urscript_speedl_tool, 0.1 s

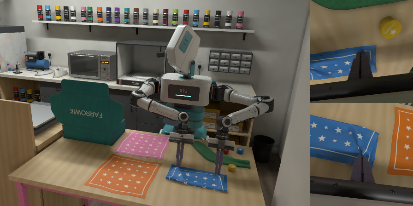R 154 724 1153, -11 81 -58, -98 0 18, 2. L 348 724 1098, -12 91 -41, 96 0 -27, 2. Base. Camera 747, 1 32 95, 100 -4 0

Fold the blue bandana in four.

speedl(in_tool([-0.010, -0.002, 0.005, 0.00, 0.00, 0.00]), a=5) # right
rq_move(255) # right
speedl(in_tool([0.018, 0.004, 0.003, 0.00, -0.08, -0.09]), a=5) # left
rq_move(255) # left
set_base([0.000, 0.000, 0.00])
